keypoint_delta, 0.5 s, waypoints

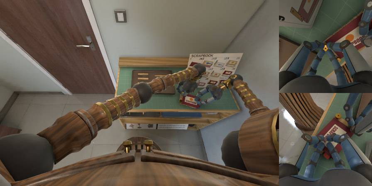R 480 806 385, -71 65 -28, 17 54 83, 17, tips 0 -18 179, 18 -1 179, 0 18 179, -18 0 179. L 373 805 467, 0 100 0, 97 0 -24, 16, tips 0 18 178, 17 0 178, -1 -17 177, -17 0 178. Base. Camera 849, 0 87 50, 100 0 0

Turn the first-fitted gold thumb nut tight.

R499507499497494492501506510i500500500m498512505r480509507 L500501501473501489528501509t500478486i467500477m501531479r533500478 B500500500
